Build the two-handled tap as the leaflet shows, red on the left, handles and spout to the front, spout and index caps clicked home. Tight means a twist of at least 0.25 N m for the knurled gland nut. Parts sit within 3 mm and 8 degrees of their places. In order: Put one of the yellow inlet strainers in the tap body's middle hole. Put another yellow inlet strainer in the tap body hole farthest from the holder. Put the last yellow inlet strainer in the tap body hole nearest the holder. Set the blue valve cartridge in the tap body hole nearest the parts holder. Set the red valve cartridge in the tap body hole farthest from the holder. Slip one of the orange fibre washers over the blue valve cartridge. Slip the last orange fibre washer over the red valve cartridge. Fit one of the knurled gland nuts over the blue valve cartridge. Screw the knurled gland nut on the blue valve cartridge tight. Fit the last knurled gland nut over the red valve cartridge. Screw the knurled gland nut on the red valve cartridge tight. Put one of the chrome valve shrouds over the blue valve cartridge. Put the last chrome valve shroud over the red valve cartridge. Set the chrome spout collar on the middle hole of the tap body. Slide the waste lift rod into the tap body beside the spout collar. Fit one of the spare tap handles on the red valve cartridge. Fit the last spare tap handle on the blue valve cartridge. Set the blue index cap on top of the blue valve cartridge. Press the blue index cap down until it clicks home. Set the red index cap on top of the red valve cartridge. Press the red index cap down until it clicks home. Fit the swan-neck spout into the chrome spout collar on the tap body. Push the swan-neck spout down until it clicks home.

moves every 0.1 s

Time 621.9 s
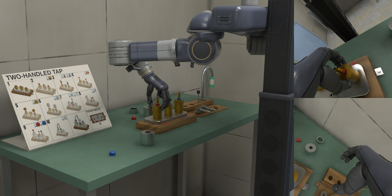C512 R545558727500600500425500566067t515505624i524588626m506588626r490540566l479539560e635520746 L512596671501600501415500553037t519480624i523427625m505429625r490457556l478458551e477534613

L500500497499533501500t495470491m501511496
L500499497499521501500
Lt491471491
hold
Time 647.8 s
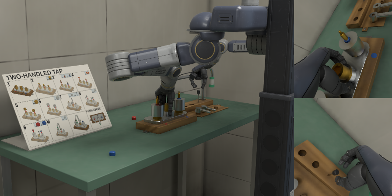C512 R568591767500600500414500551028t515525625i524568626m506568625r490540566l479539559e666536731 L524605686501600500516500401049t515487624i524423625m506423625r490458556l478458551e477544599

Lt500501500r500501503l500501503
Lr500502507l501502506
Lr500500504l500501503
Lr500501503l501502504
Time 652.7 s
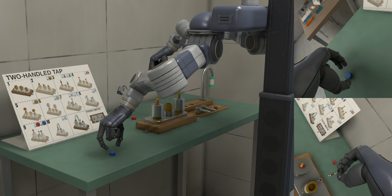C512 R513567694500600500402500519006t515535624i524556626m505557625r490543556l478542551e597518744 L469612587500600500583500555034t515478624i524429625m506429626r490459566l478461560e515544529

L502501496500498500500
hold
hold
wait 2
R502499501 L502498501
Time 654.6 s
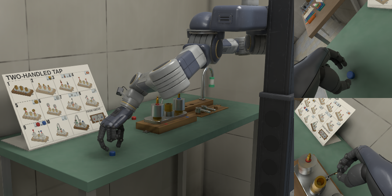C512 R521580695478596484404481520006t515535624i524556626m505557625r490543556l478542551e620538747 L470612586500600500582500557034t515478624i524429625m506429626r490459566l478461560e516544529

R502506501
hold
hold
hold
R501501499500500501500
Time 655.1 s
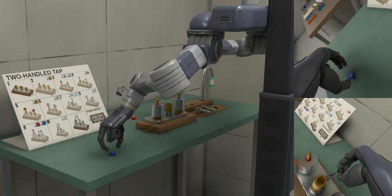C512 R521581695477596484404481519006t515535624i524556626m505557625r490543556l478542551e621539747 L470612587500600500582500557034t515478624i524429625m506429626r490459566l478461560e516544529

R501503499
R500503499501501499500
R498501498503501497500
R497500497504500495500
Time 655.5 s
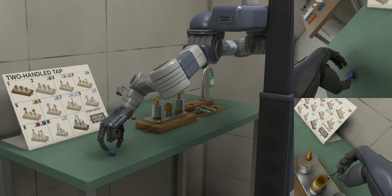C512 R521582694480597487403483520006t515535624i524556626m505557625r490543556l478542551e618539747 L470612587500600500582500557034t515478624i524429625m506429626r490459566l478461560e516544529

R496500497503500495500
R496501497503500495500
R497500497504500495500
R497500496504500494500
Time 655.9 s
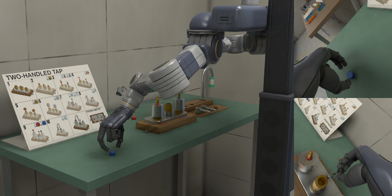C512 R519583693488599492402490519006t515535624i524556626m505557625r490543556l478542551e610535747 L470612587500600500582500557034t515478624i524429625m506429626r490459566l478461560e516544529

R496500496503500494500
R496500497503500495500
R497500497503500495500e484488498
R498501497503500496500
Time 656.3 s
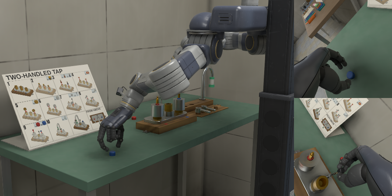C512 R517583692496600497402497519006t515535624i524556626m505557625r490543556l478542551e602531746 L470612586500600500582500557034t515478624i524429625m506429626r490459566l478461560e516544529

R499502498502500497500
R500503499501500499500
R501504500
R501504500
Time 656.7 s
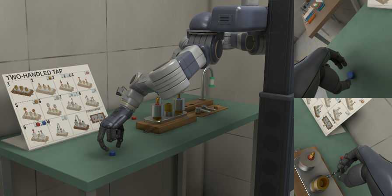C512 R516585692498600498402499519006t515535624i524556626m505557625r490543556l478542551e599530745 L470612586500600500582500557034t515478624i524429625m506429626r490459566l478461560e516544529

R501504500
R502505500
R502504500
R501502500
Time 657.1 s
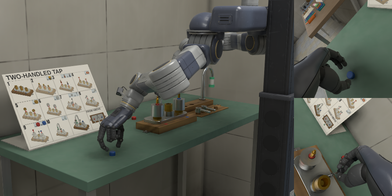C512 R516587692498600498402498518006t515535624i524556626m505557625r490543556l478542551e599532745 L470612586500600500582500557034t515478624i524429625m506429626r490459566l478461560e516544529

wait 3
Rt501508497i499495498m500496498
Rt501500500i500499500m500499500
Rt500499500i500502500m500502500
Rt500498500i500503500m500503500
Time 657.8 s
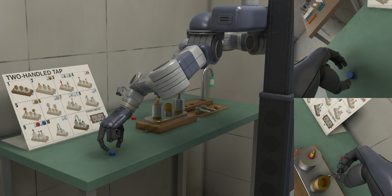C512 R516587692498600498402498518009t515533624i524557626m505558626r490543556l478542551e599532745 L470612586500600500582500557034t515478624i524429625m506429626r490459566l478461560e516544529

Rt500497500i500504500m500504500
Rt500494500i500508500m500506500r500499502l500499501
Rt500496500r500497503l501498505
Ri500504500m501503500r500499505l500499503
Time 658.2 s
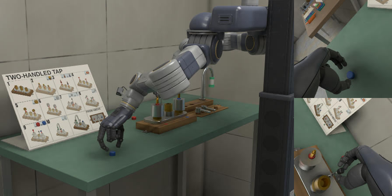C512 R516587692498600498402498518020t515528624i524564626m505564625r490542558l478541552e599532745 L470612586500600500582500557034t515478624i524429625m506429626r490459566l478461560e516544529

Rr500499503l501498505
Rr500501505l501499504
R502493500r500499505l501499504
R502481500r500499505l500500502
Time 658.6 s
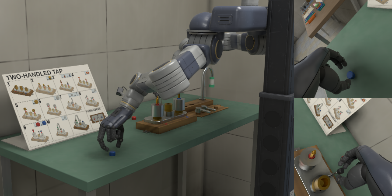C512 R516587692498600498402499518022t515528624i524565626m506565625r490541562l479539557e599531745 L470612586500600500582500557034t515478624i524429625m506429626r490459566l478461560e516544529

R509476506500498500500t500492500i500508500m500508500l500500502
R521479515501496500500t500491500i500509500m500509500e531485507
R531488524501494500500e548491508
R537501529501493500500e558501505
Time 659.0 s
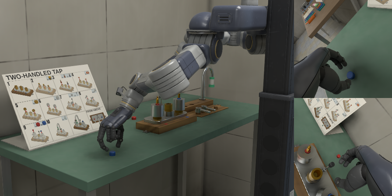C512 R524578698498600499401498513038t515520624i524573626m506573625r490540566l479539560e611526747 L469612586500600500582500557034t515478624i524429625m506429626r490459566l478461560e516544529

R538511530501492501500e562507500
R537517529501492501500e559509493
R535522527501493500500e555511489
R533526526502493500500e550511486
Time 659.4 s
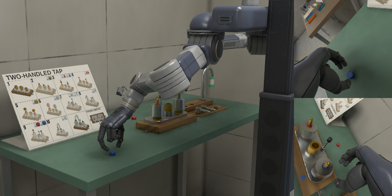C512 R538584710497600501400497503039t515519624i524574626m506574625r490540566l479539560e638530745 L470612587500600500582500557034t515478624i524429625m506429626r490459566l478461560e516544529

R533527526502493500500e547509483
R533528526501493500500e542507481
R532528525501493500500e535505481
R532527525502493500500e531505481
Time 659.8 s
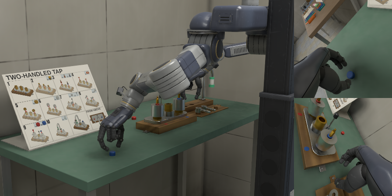C512 R552596721497600502400497492039t515519624i524574626m506574625r490540566l479539560e657533737 L470612587500600500582500557034t515478624i524429625m506429626r490459566l478461560e516544529

R528524522502494501500e525507482
R522519516501496501500
R514512510501497500500
R506504504
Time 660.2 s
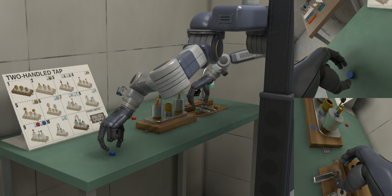C512 R564606731495600504401496484039t515519624i524574626m506574625r490540566l479539560e666537731 L470612587500600500582500557034t515478624i524429625m506429626r490459566l478461560e516544529

hold
hold
hold
hold
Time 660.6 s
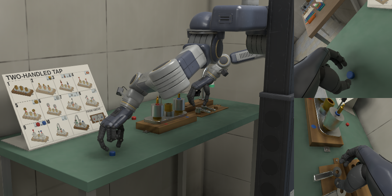C512 R564606731495600504401496484039t515519624i524574626m506574625r490540566l479539560e666537730 L470612587500600500582500557034t515478624i524429625m506429626r490459566l478461560e516544529

R501506499
R500512499t500505500i500495500m500495500
R500513499500500501500t500506500i500494500
R501511499i500494500m500495500
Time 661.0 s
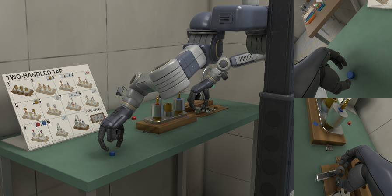C512 R564611731495600504401496484031t515523624i524569626m506570625r490540566l479539560e666539730 L470612587500600500582500557034t515478624i524429625m506429626r490459566l478461560e516544529

R501506499t500504500i500493500m500495500
R501502499t500504500i500494500m500495500
Ri500493500m500495500
Rt500501500i500498500m500494500
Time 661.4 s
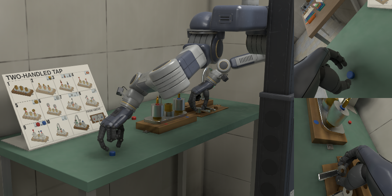C512 R564612730495600504401495484023t515526624i524564626m506565626r490540566l479539560e666541730 L470612587500600500582500557034t515478624i524429625m506429626r490459566l478461560e516544529

Rt501505499i499496499m500497499
Rt502515496i498492497m500493497r500500497l500500498
Rt502523493i498488496m499490495l501500497
Rt502518495i499491497m499492496r500500497
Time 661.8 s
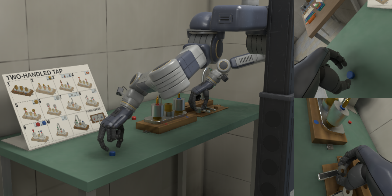C512 R564612730495600504401496484020t515528624i524563626m506564625r490540564l479539558e666541730 L470612587500600500582500557034t515478624i524429625m506429626r490459566l478461560e516544529

R501497500t502519495i499489497m499490496r500500497l501501497
R500487500m500490496r500500497
R499475498r500500497l500500498e499484503
R493467491t501519494r500500497l500500498e496478507
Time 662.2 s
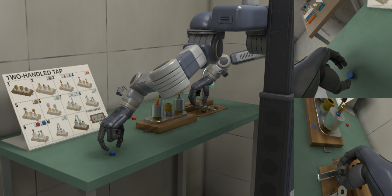C512 R563605730495600504401496484019t515528624i525561626m506564625r490540561l479540555e666537730 L470612587500600500582500557034t515478624i524429625m506429626r490459566l478461560e516544529

R486463483
R481463477500500499500t502521493i497490496r500501497l500501498
R478465473t503524492i497489496m500488495l500501498
R476466471499500499500t503526491i497487495e469479518
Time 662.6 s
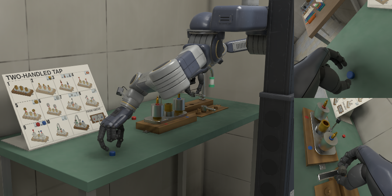C512 R554589719496600504401497484019t515528624i524562626m507564625r491541558l479541552e659528737 L470612587500600500582500557034t515478624i524429625m506429626r490459566l478461560e516544529

R476467471t503525491r499501499l500501498e466477517 Le499498500
R475469470e463479516
R474472469499500500500e458479514
R472476467m499487495r500501499e451484512
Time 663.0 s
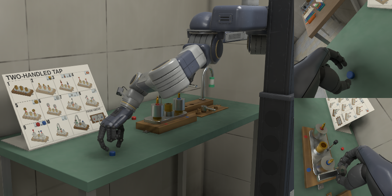C512 R542576706497600503401498484019t515528624i524562625m507564625r490542557l478542551e642518744 L470612587500600500582500557034t515478624i524429625m506429626r490459566l478461560e516544529

R471480466499500499500e447499512
R470488464e441504508
R469497463498501499500e440498503
R469503463e440496497
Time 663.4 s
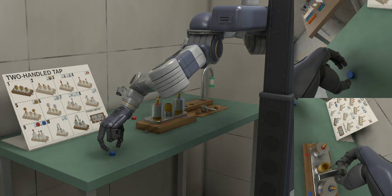C512 R528572690499600501401499484019t515528624i524562625m507564625r490542556l478542551e617516747 L470612587500600500582500557034t515478624i524429625m506429626r490459566l478461560e516544529

R469507462499500500500e441499492
R470511463499500500500
R472513466
R478511473499500500500
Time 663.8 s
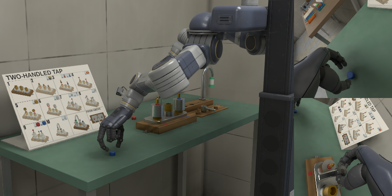C512 R515577674500600500401500484019t515528624i524562625m507564625r490542556l478542551e591518742 L469612586500600500582500557034t515478624i524429625m506429626r490459566l478461560e516544529

R485508481
R493504490500500500500e486502494
Re495497497
hold
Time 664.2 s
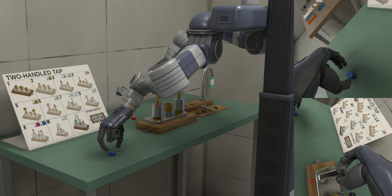C512 R512579670500600500401500485019t515528624i524562625m507564625r490542556l478542551e584519738 L470612586500600500582500557034t515478624i524429625m506429626r490459566l478461560e516543529

hold
R502500500
R501502500500501500500
R501504500
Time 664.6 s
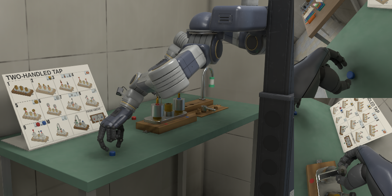C512 R512580670500600500401500485019t515528624i524562625m507564625r490542556l478542551e584519738 L470612586500600500582500557034t515478624i524429625m506429626r490459566l478461560e516544529

R501504500500502500500
R502504500
R502504499500502501500
R501504499
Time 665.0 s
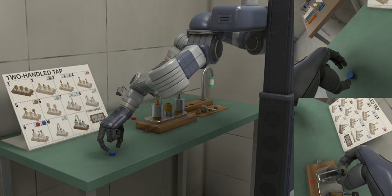C512 R512582670500600500401500488019t515528624i524562625m507564625r490542556l478542551e583521738 L470612586500600500582500557034t515478624i524429625m506429626r490459566l478461560e516544529

R501505500
R501505501
R502504501
R502504500
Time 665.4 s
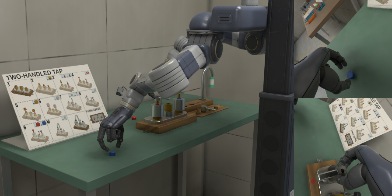C512 R512584670500600500401500488019t515528624i524562625m507564625r490542556l478542551e583522738 L470612586500600500582500557034t515478624i524429625m506429626r490459566l478461560e516544529

R501504500
R501505500
R502505500
R502504500501500500500
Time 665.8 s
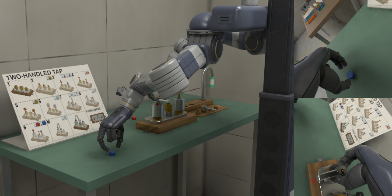C512 R512587670500600500401500488019t515528624i524562625m507564625r490542556l478542551e583524738 L470612586500600500582500557034t515478624i524429625m506429626r490459566l478461560e516544529

R501504500
R501504500e499499500
hold
hold
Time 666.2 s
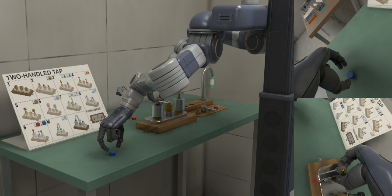C512 R512588670500600501401500488019t515528624i524561625m507564625r490542556l478542551e582524738 L470612586500600500582500557034t515478624i524429625m506429626r490459566l478461560e516543529

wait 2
Rt502513496i499494498m500493497
Rt499500500i500499500m500499500
Rt500499500i500502500m500502500
R502501500t500498500i500503500m500503500
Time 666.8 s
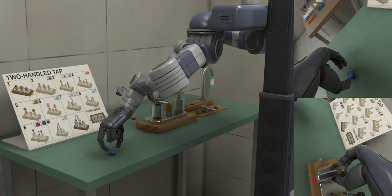C512 R511588670500600501401500488022t514526624i525562626m507565626r490542556l478542551e582524738 L470612586500600500582500557034t515478624i524429625m506429626r490459566l478461560e516543529

Rt500497500i500504500m500504500
Rt500495500i500508500m500505500r500499502l500499501
R501499500t500497500i499506500r500497503l501497503
Rt501499500m500502500r500499506l501498505
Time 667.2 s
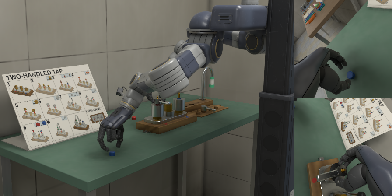C512 R512588670500600501401500488032t514522624i524570626m507570626r490541558l478540552e582524738 L470612586500600500582500557034t515478624i524429625m506429626r490459566l478461560e516543529

Rt501501500r500499504l500499504
Rr500500503
R502492501t500501500r500500502l500501503
R503480502r500500502
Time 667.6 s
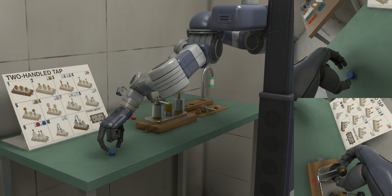C512 R512587670500600501401500488032t515523624i524571626m507571626r490540562l478540556e582523738 L470612586500600500582500557034t515478624i524429625m506429626r490459566l478461560e516543529

R511475511t500496500i500504500m500504500r500500502l501500502
R523480524r500500502l500500501e535487515
R532487535500499501500r500500502l500499501e550490517
R535493539r500500502e560493517
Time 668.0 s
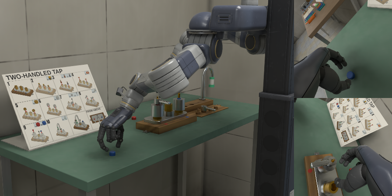C512 R518579678500600501401500488038t515520624i524574626m507574626r490540564l478540558e597518744 L469612586500600500582500557034t515478624i524429625m506429626r490459566l478461560e516543529

R536497540
R536498539501499500500l501500501
R536501539e564503500
R536504539501499500500e564504494
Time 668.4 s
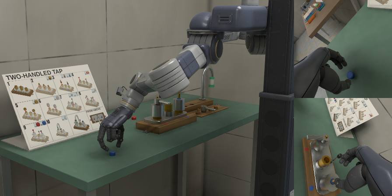C512 R533577695498600502401499487040t515519624i524575626m507575626r490540566l479539559e626518747 L470612587500600500582500557034t515478624i524429625m506429626r490459566l478461560e516543529

R535509539501499501500e561506488
R534514538e557510484
R534519537e550515481
R532523536501499500500e545519480
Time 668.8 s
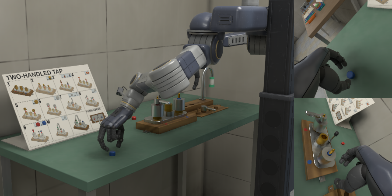C512 R550584715497600502401497486040t515519624i524575626m507575626r490540566l479539560e652523740 L470612587500600500582500557034t515478624i524429625m506429626r490459566l478461560e516544529

R531526535e538520480
R530528534501499501500e533520478
R530530532e526520479
R529530531501499500500
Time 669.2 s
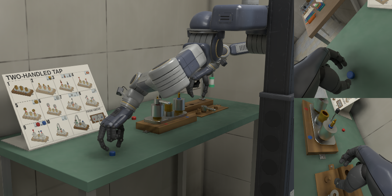C512 R562594728496600503401496485040t515519624i524575626m507575626r490540566l479539560e667532731 L470612587500600500582500557034t515478624i524429625m506429626r490459566l478461560e516543529

R525526528501499500500
R519521521
R512514513
R506506505
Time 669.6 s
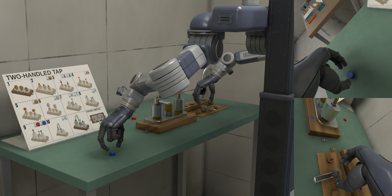C512 R572606740496600503401496484040t515519624i524575626m507575626r490540566l479539560e672540725 L470612587500600500582500557034t515478624i524429625m506429626r490459566l478461560e516544529

hold
hold
hold
R500499500
